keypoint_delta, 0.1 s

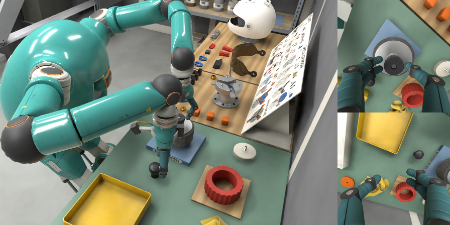R 12 593 520, 0 100 1, -1 -1 100, 55, tips 0 -37 145, 12 36 146, -12 36 146. L 65 662 794, 2 100 1, 99 -2 13, 48, tips 0 33 145, 12 -32 147, -12 -32 146. Base. Camera 800, 3 63 78, 100 -4 0

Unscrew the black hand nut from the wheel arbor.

R500500500500500495500500504t500500500i500500500m500500500 L500501500501500466499499532t500500500i500500500m500500500 B500500500
